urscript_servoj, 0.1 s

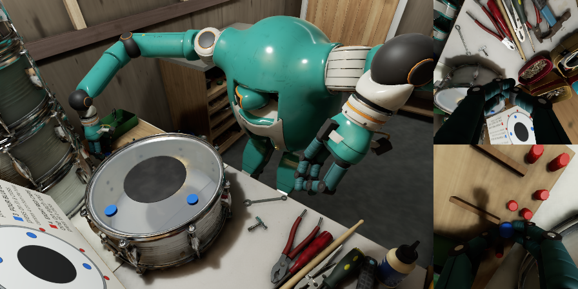R joints 73 88 -64 89 93 -72 -13, 498 -460 775, 0 0 -100, 84 54 0, 20, tips 0 -19 145, 12 19 146, -12 17 146. L joints 135 114 -91 131 -69 72 88, 410 290 1029, 31 -26 -91, 74 67 6, 0, tips 0 -1 139, 12 7 141, -12 0 145. Torso joints 404. Base. Camera 718 377 1378, -55 -54 -64, -65 75 -7
servoj([1.2783, 1.5320, -1.1189, 1.5537, 1.6195, -1.2505, -0.2279]) # right
rq_move(215) # right
set_thumb([0.000, -0.019, 0.145]) # right
set_index([0.012, 0.019, 0.146]) # right
set_middle([-0.012, 0.017, 0.146]) # right
servoj([2.3598, 1.9821, -1.5962, 2.2889, -1.2066, 1.2576, 1.5289]) # left
rq_move(255) # left
set_thumb([0.000, -0.001, 0.139]) # left
set_index([0.012, 0.007, 0.141]) # left
set_middle([-0.012, 0.000, 0.145]) # left
set_torso([0.404])
set_base([0.000, 0.000, 0.0000])

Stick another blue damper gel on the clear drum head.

servoj([1.2827, 1.5360, -1.1158, 1.5561, 1.6231, -1.2589, -0.2286]) # right
rq_move(244) # right
set_thumb([0.000, -0.014, 0.143]) # right
set_index([0.012, 0.015, 0.145]) # right
set_middle([-0.012, 0.013, 0.145]) # right
set_thumb([0.000, 0.007, 0.142]) # left
set_index([0.012, -0.006, 0.147]) # left
set_middle([-0.012, -0.007, 0.148]) # left
set_base([0.000, 0.000, 0.0002])
